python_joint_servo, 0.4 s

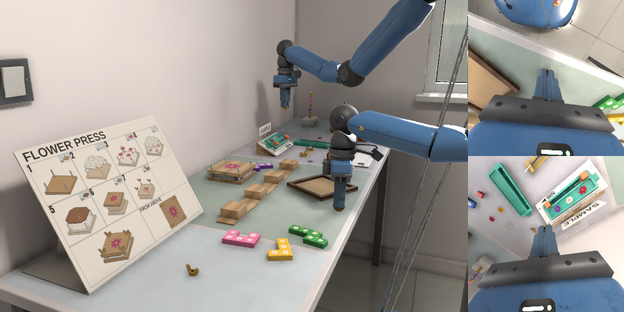R joints 37 36 75 0 -111 5, 521 -553 179, 0 0 -100, 67 74 0, 2. L joints -25 -15 114 0 -99 22, 319 103 24, 0 0 -100, 6 100 0, 2. Torso joints 749. Base. Camera 380 1142 443, 20 -94 -27, -98 -20 -2
right.servo_j([0.652, 0.632, 1.310, -0.001, -1.936, 0.079])
right.gripper.move(0.002)
left.servo_j([-0.438, -0.255, 1.988, 0.002, -1.731, 0.381])
left.gripper.move(0.002)
torso.move(0.749)
base.move(0.000, 0.000, 0.000)

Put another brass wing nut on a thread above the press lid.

right.gripper.move(0.000)
left.servo_j([-0.438, -0.252, 2.038, 0.002, -1.785, 0.381])
left.gripper.move(0.000)
